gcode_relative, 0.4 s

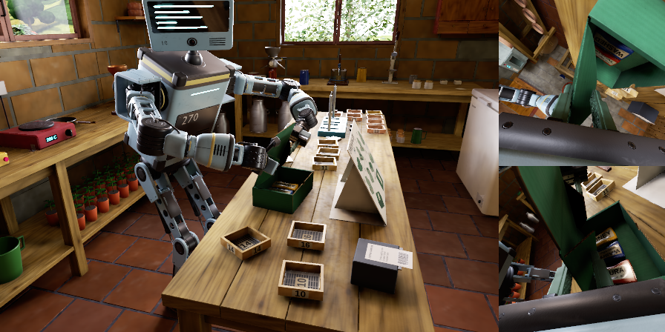R 511 -69 927, -28 85 -45, 93 13 -34, 29. L 482 111 926, -2 -89 -46, 93 16 -34, 29. Base. Camera 1175 -1102 1406, -55 75 -37, 81 58 -2

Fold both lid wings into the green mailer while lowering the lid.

T1 G91 G1 X-8.4 Y6.0 Z3.0 A0.3 B0.3 C-0.1 S7.4
T2 G91 G1 X-7.2 Y-8.9 Z2.7 A-0.5 B0.1 C-0.2 S0.0
